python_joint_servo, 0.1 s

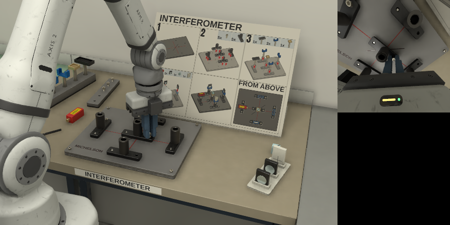R joints 19 25 125 0 30 120, 461 -137 36, 0 0 -100, 66 -75 1, 8. Torso joints 491. Base. Camera -489 -426 670, 84 21 -50, 25 -97 1
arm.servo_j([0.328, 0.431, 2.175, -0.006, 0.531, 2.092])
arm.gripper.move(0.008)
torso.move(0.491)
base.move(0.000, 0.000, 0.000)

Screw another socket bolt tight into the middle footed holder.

arm.servo_j([0.328, 0.434, 2.175, -0.007, 0.529, 2.092])
arm.gripper.move(0.018)
